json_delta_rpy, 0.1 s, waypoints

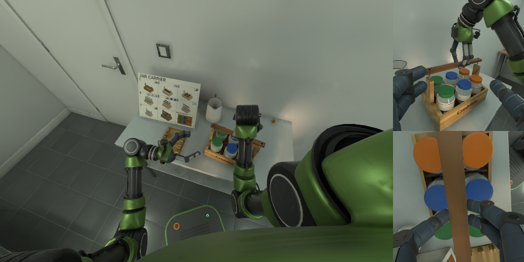R 420 -334 201, -1 1 -100, -73 68 1, 19, tips 0 -18 145, 12 18 147, -12 18 146. L 396 -87 270, 13 -99 -7, -99 -13 1, 86, tips 0 52 146, 12 -51 147, -12 -51 147. Base. Head -17 56. Camera 101 -21 822, 53 -16 -83, -29 -96 0

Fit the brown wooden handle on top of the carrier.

{"right": {"position": {"x": -0.6, "y": 0.1, "z": -7.0}, "rotation": {"roll": 0.1, "pitch": -0.1, "yaw": 0.0}, "grip": 0.04, "thumb": {"thumb_x": 0.0, "thumb_y": 12.6, "thumb_z": -4.8}, "index": {"index_x": 0.0, "index_y": -10.4, "index_z": -4.1}, "middle": {"middle_x": 0.0, "middle_y": -9.3, "middle_z": -3.3}}, "left": {"position": {"x": -0.2, "y": -1.0, "z": 0.0}, "thumb": {"thumb_x": 0.0, "thumb_y": -0.3, "thumb_z": 0.3}, "index": {"index_x": 0.0, "index_y": -0.3, "index_z": 0.0}, "middle": {"middle_x": 0.0, "middle_y": -0.3, "middle_z": 0.0}}, "base": {"forward": 0.0, "left": -0.1, "turn_left": 0.1}}
